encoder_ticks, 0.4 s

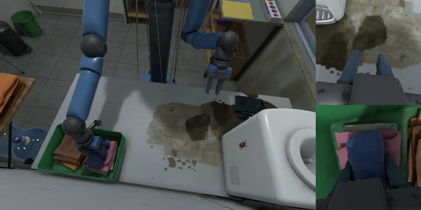R joints 0 47 33 10 -64 -4, 737 -178 814, 27 16 -95, 4 -99 -16, 57. L joints 29 -15 142 15 -98 -23, 390 320 951, 53 0 -85, 0 -100 0, 36. Torso joints 673. Base. Camera 806 102 1540, -45 -5 -89, -15 99 2
2047,2580,2429,2167,1315,2001,57,2372,1878,3666,2217,933,1791,36,673,0,0,2048

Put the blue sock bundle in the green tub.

2028,2576,2445,2106,1305,2050,92,2372,1878,3666,2217,933,1791,36,673,0,0,2048
